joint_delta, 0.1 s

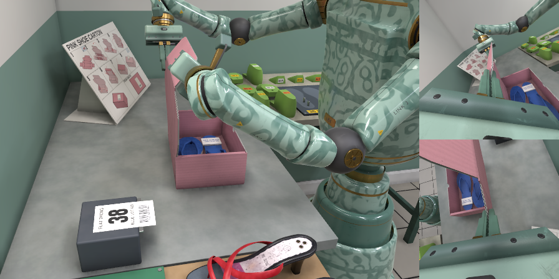R joints 70 29 -31 66 126 -128 -19, 598 -217 224, 1 57 -82, 100 -1 1, 2. L joints 51 9 -4 79 128 -106 -66, 571 73 305, 5 -100 -8, -75 1 -66, 2. Torso joints 321. Base. Camera 682 825 534, -19 -86 -47, -98 20 3

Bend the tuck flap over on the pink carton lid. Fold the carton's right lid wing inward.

R502500499494503497501498 L448451565537472460276498 B500500500
